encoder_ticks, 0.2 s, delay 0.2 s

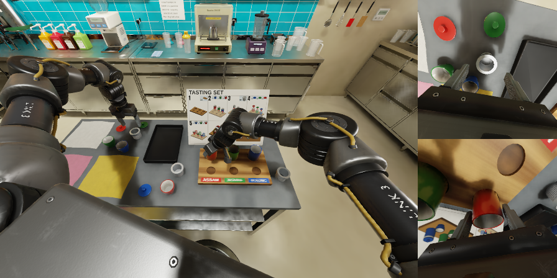R joints 83 -12 -108 68 -49 -9 111, 541 168 60, 21 36 -91, -86 51 0, 65. L joints 100 54 -130 56 -66 23 111, 530 626 107, 0 -1 -100, 28 -96 1, 80. Torso joints 839. Base. Head 20 49. Camera 124 27 652, 62 23 -75, 34 -94 0
2998,1906,814,2823,1490,1950,3307,65,3181,2663,572,2687,1302,2304,3315,80,839,0,0,2048,2276,2603

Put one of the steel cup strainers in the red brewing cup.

3001,1907,817,2826,1486,1951,3309,80,3180,2663,572,2686,1303,2304,3314,80,839,0,0,2048,2275,2603
